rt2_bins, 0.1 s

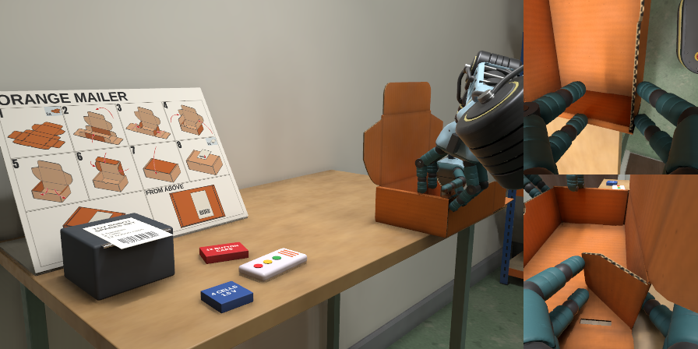R 442 -95 811, 9 95 -30, 100 -8 4, 47, tips 19 -32 131, 19 32 131, -19 31 131, -19 -31 131. L 366 83 856, 32 -11 -94, -93 14 -33, 47, tips 19 32 131, 19 -31 130, -19 -32 131, -19 33 131. Base. Camera 120 947 1057, 60 -78 -19, -79 -61 -1

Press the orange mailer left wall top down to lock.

0 128 128 128 128 128 128 183 128 128 128 128 128 128 128 128 128 128 127 128 132 122 133 115 138 126 148 128 128 128 128 128 128 128 128 128 128 128 128 128 128 128
